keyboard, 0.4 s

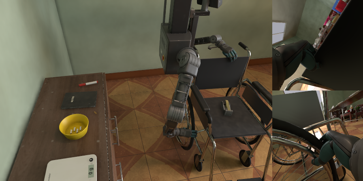R 439 1208 1018, 66 50 56, 74 -29 -61, 56, tips 14 10 124, 20 85 125, 3 77 125, -14 86 122. L 764 762 1367, 53 78 -34, -10 45 89, 8, tips 14 -30 123, 21 -51 124, 5 -56 124, -13 -63 120. Base. Camera 1609, -1 62 79, 100 1 0

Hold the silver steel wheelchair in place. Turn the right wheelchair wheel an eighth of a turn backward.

R> a2 r23 w12 k6 x15 L> f1 s1 x8
